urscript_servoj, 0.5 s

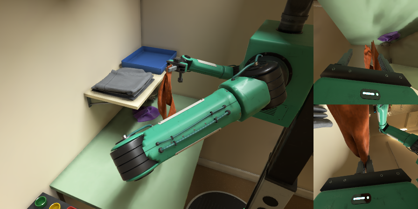R joints 26 33 -36 107 131 -48 -75, 519 -27 508, 0 99 17, -100 0 1, 6. L joints 61 54 -114 112 -157 1 -165, 436 109 220, 23 -80 -56, 97 16 17, 80. Torso joints 919. Base. Camera 63 836 953, 43 -71 -56, -85 -53 2
servoj([0.4599, 0.5771, -0.6251, 1.8733, 2.2843, -0.8322, -1.3166]) # right
rq_move(242) # right
servoj([1.0706, 0.9352, -1.9842, 1.9526, -2.7332, 0.0114, -2.8739]) # left
rq_move(69) # left
set_torso([0.919])
set_base([0.000, 0.000, 0.0000])

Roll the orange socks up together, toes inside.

servoj([0.4601, 0.5770, -0.6252, 1.8736, 2.2848, -0.8332, -1.3169]) # right
rq_move(243) # right
servoj([1.0276, 0.8375, -1.9189, 1.8758, -2.7337, 0.0155, -2.8719]) # left
set_base([0.000, 0.000, 0.0005])
